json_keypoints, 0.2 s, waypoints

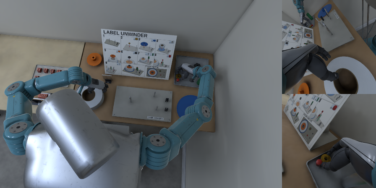R 542 -391 19, -17 33 -93, 89 45 0, 16, tips 16 24 124, 16 67 125, 6 44 71. L 358 101 92, -8 24 -97, -30 92 26, 60, tips 15 -9 124, 21 -84 125, 4 -84 126. Base. Camera 34 -185 1077, 32 3 -95, 10 -100 0
{"right": {"points": [562.0, -430.5, 130.5, 525.6, -399.3, 19.0, 557.9, -383.0, 19.0], "thumb": [16.0, 24.2, 124.5], "index": [15.8, 67.1, 125.3], "middle": [6.3, 43.6, 70.9]}, "left": {"points": [366.8, 71.9, 207.9, 345.4, 137.7, 102.0, 369.7, 64.4, 81.6], "thumb": [15.3, -9.3, 124.1], "index": [21.1, -84.0, 125.2], "middle": [4.2, -84.4, 125.7]}, "base": [0.0, 0.0, 0.000]}

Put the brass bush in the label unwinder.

{"right": {"points": [560.5, -426.3, 153.5, 530.0, -392.4, 42.0, 548.5, -382.4, 42.0], "thumb": [17.0, 42.2, 119.5], "index": [17.9, 50.1, 120.4], "middle": [6.3, 43.6, 67.9]}, "left": {"points": [366.8, 71.8, 207.9, 345.5, 137.7, 102.1, 369.8, 64.4, 81.7], "thumb": [15.4, -9.1, 124.1], "index": [21.0, -84.1, 125.1]}, "base": [-0.1, 0.1, 0.000]}
